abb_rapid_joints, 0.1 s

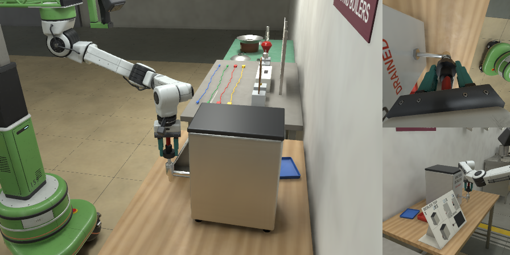R joints -8 66 67 63 -58 -98 -154, 870 -256 231, 0 0 -100, -96 -27 0, 44. Torso joints 549. Base. Camera 1245 -1320 888, -23 87 -44, 97 25 -3
MoveAbsJ [-7.7,65.8,67.1,63.3,-58.2,-97.6,-154.2], vmax, fine, tool0;
g_MoveTo 44.4;
Set_torso [548.7];
Set_base [0.0,0.0,0.0];

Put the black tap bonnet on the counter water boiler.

MoveAbsJ [-7.9,66.0,68.5,62.9,-58.9,-96.3,-154.3], vmax, fine, tool0;
g_MoveTo 34.6;
